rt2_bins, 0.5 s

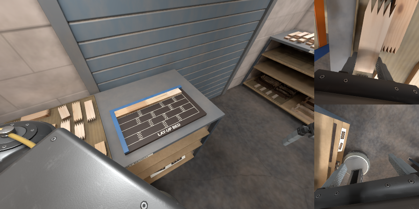R 505 -330 231, 0 0 -100, 0 -100 0, 110. L -94 759 64, 0 0 -100, 82 -57 0, 47. Base. Head 29 49. Camera 119 38 646, 58 32 -75, 48 -88 0

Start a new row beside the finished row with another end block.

0 128 128 128 128 128 128 0 128 128 130 128 128 128 179 128 128 128 128 128
